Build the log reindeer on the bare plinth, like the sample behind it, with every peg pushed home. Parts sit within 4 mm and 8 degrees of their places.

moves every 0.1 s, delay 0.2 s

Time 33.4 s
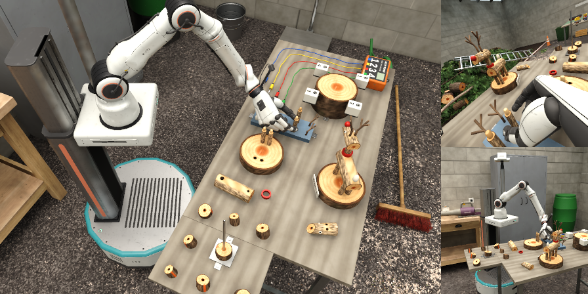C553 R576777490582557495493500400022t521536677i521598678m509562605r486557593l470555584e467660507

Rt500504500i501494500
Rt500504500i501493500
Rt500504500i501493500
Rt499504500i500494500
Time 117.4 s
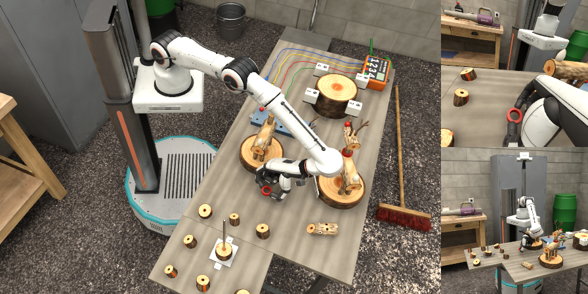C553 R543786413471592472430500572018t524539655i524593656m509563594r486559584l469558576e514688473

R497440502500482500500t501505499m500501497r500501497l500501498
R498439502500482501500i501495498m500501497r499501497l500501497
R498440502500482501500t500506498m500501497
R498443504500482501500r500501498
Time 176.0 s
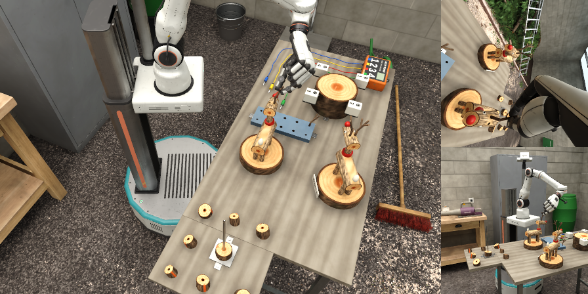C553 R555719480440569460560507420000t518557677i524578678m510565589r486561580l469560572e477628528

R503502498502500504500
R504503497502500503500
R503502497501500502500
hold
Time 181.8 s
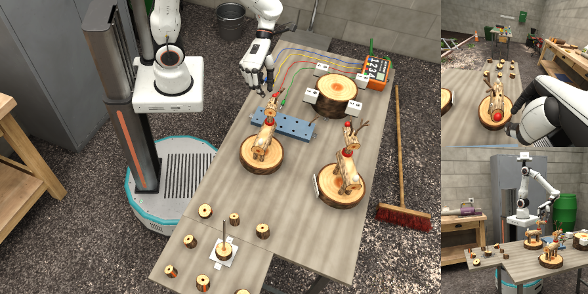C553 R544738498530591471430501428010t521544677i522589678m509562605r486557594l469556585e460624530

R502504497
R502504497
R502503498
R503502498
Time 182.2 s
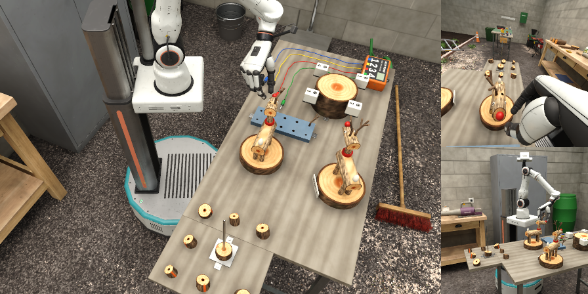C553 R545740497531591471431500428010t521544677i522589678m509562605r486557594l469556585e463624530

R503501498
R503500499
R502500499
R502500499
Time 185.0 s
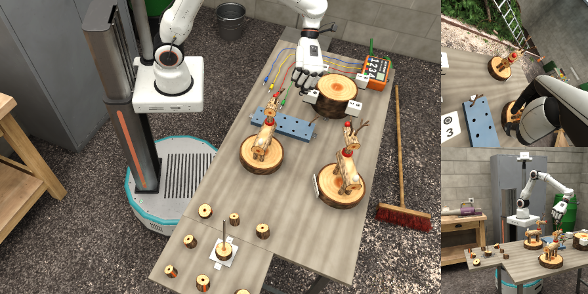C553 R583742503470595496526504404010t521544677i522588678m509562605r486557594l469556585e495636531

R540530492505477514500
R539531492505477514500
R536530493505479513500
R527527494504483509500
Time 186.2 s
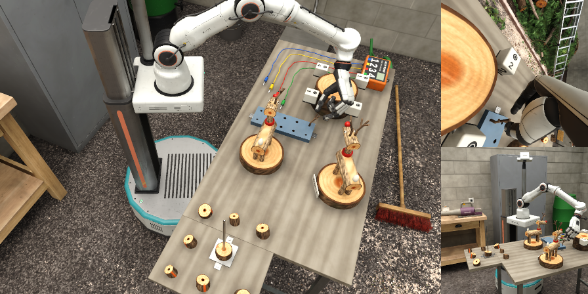C553 R607768496443580482566532431010t521544677i522588678m509562605r486557594l469556585e523664527

R493509497
R492510497499500499500
R493508498
R493507498
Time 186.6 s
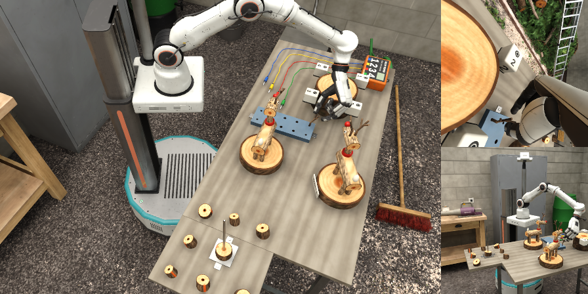C553 R605771495443580482566531431010t521544677i522589678m509562605r486557594l469556585e523663527

R494506498
R496504499
hold
hold
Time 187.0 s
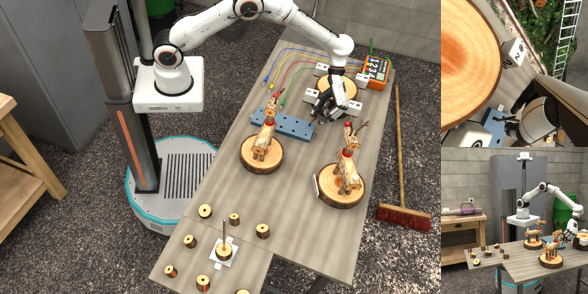C553 R603774495444581482566530431010t521544677i522588678m509562605r486557594l469556585e522662527

Rt500504500i500497500
Rt500506500i500495500
Rt500506500i500495500
Rt500506500i500495500
Rt500506500i500495500
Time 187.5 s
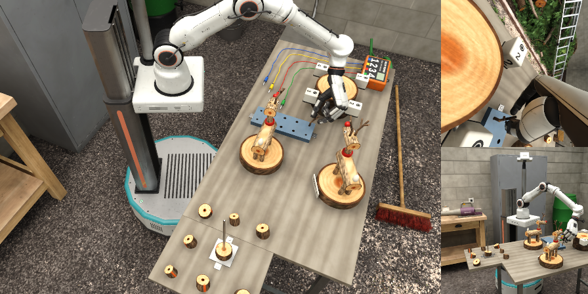C553 R603774495444581481566530431002t521550677i522584678m509562605r486557594l469556585e522662527

Rt500506500i501495500
Rt501501499i501494500
R499499499t501500499i501494500
Rt501505499i500497499
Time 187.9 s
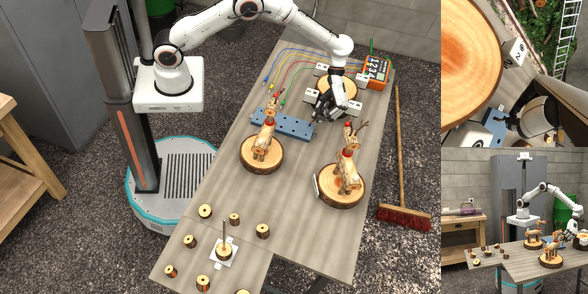C553 R603774495444581482566530431000t521554677i523579679m509562605r486557594l469556585e522662527

Rt501511498i501495498m500500497r500500497l501500498
R499497500t501514496i501493496m500499495r500500496l501501496
R499487500r500500496
R499476500t500510497i501491497m500500495r500500496l501501496
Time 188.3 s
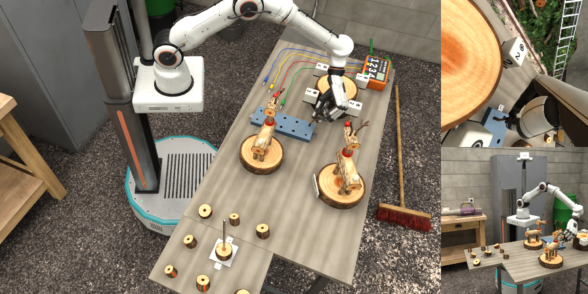C553 R602774495444581482566530431000t521555677i523578679m509562602r486557591l470556582e522662527

R495470501m500500495r500500496l501501497
R487470503m500500496r500500496l500501497
R472469506t501509497m500500496r500501496l500500497
R459466510m500500496r500501496l500501497
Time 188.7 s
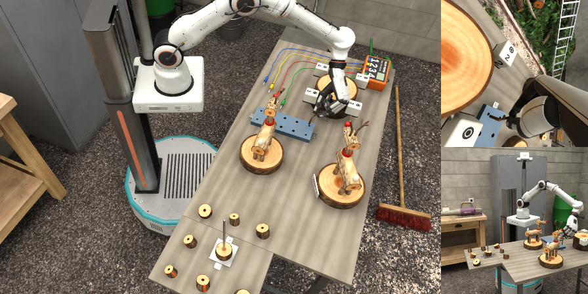C553 R600763495444581481566530431000t521556677i523578678m509561596r486557586l470558578e517656527

R451465512m500500496r499501496l500501497
R449465513m500501496r499501497l500501497
R449465513
R450465512500502502500m500502498r500502498
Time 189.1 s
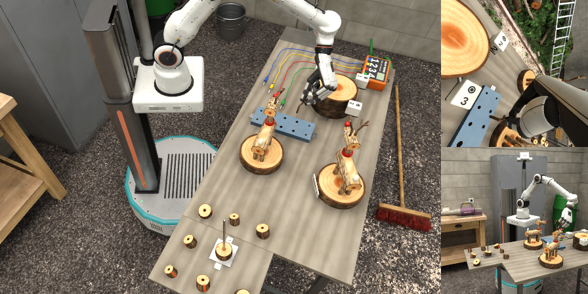C553 R581749500445582481567529431000t521556677i523578678m509562592r486558581l469559574e498639529

R453467510501504502500
R457470509501507502500
R463474506501511502500
R469477503500515501500
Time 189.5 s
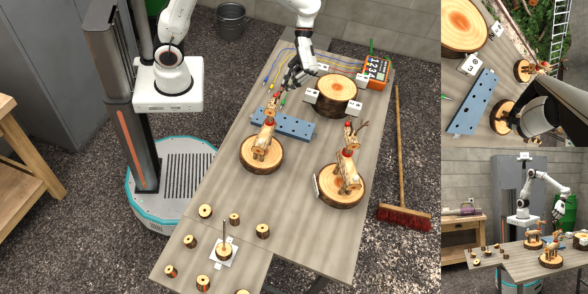C553 R561735506445582484563529428000t521556677i523578678m509564590r486560580l469559573e478628530

R475481500501521501500
R480484498501525501500
R486487495501528501500
R488489494501530501500
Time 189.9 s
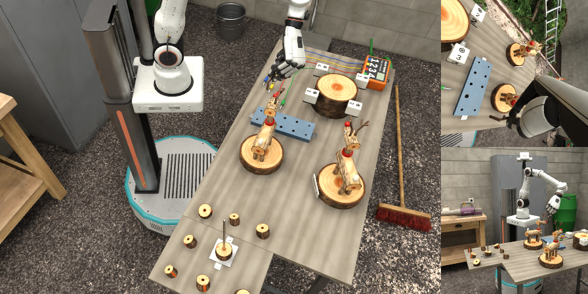C553 R550727507444583499545529416000t521556677i523578678m509564590r486560580l469559573e472626529

R488490494501531501500
R487490494501531500500
R487490494500531500500
R486490495500530500500
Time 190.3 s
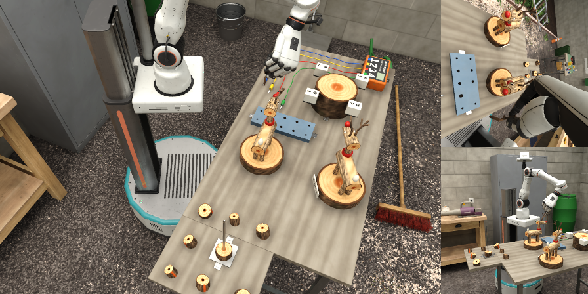C553 R544722506452583527499531405000t521556677i523578678m509564590r486560580l469559573e472627526

R487490496500530500500
R486489495500531500500
R486489495500531500500
R485490496501530500500
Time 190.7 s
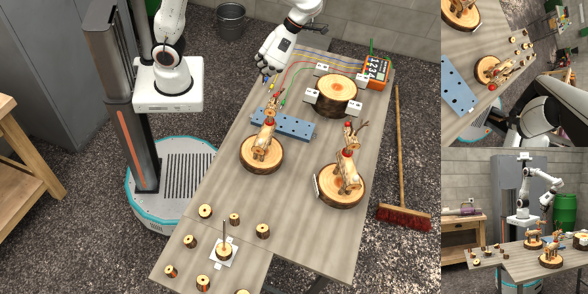C553 R540718506471584546458531415000t521556677i523578678m509564590r486560580l469559573e470626524

R485490497500530500500
R485490497500531500500
R486490498500530500500
R485489498499530500500
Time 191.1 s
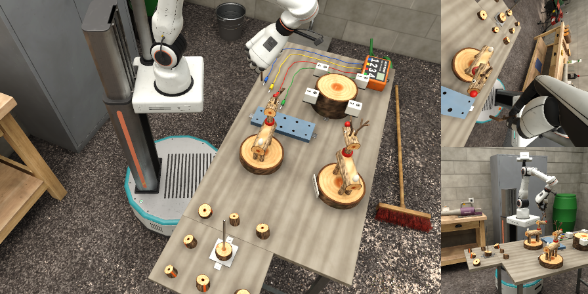C553 R535713505496584554425533443000t521556677i523578678m509564590r486560580l469559573e463625523

R485489499499530501500
R485490499499530500500
R486490500499530500500
R486490500500530501500
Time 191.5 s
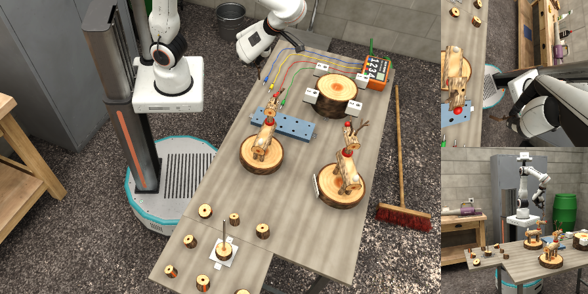C553 R530709504521585549407533482000t521556677i523578678m509564590r486560580l469559573e453623526

R486490500500530501500
R487490501499529500500
R487489501499529500500
R489491500499528501500
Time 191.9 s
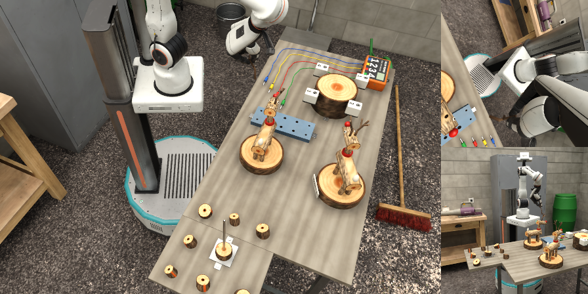C553 R525705504540585533409533525000t521556677i523578678m509564590r486560580l469559573e443623532

R498494494500524501500
R509498486500519501500
R523504475500511501500
R533510467500506500500
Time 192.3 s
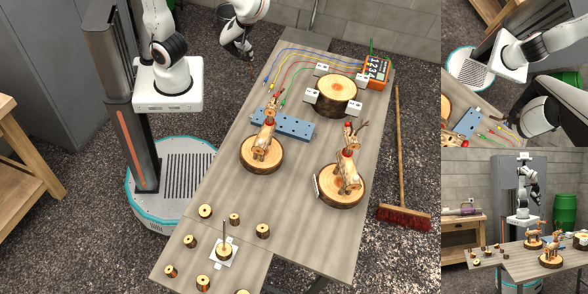C553 R524702500549586516424533556000t521556677i523578678m509564590r486560580l469559573e438624536

R533513468
R527514474
R516516484
R506516492
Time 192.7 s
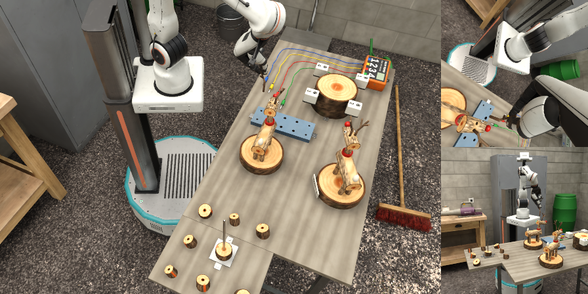C553 R537707487548586514427532560000t521556677i523578678m509564590r486560580l469559573e453623525

R500510497
Rt501508498i502490497m500500499r499501499l500500499
hold
hold
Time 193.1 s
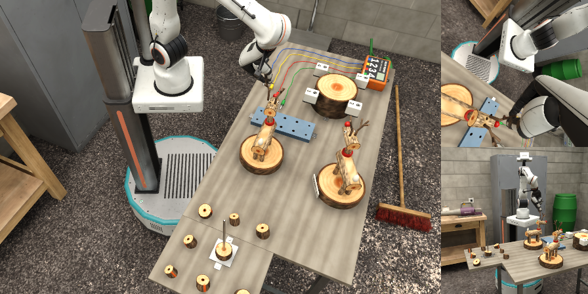C553 R539712485549586513427533560000t521556677i523578678m509564590r486560580l469559572e455624523

hold
hold
R500500501
hold
hold
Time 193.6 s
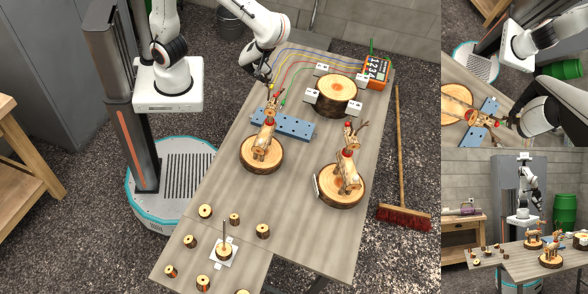C553 R539712485549586513427533560000t521555677i524577678m509564589r485561579l469559572e455624523

R500500500
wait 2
R501501499500499500500
R504502498500498500500
R505502498501497501500
R505501499501497501500
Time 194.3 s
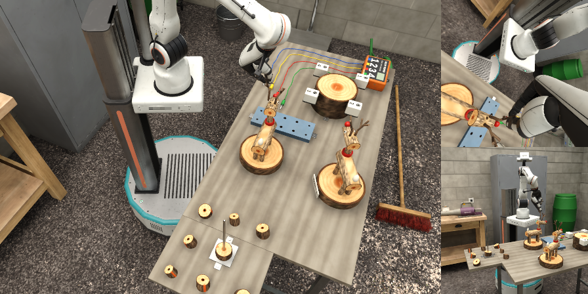C553 R540712485549586514426533559000t521555677i524577678m509564589r485561579l469559572e456624522

R502500499500498500500
hold
R499499500
hold
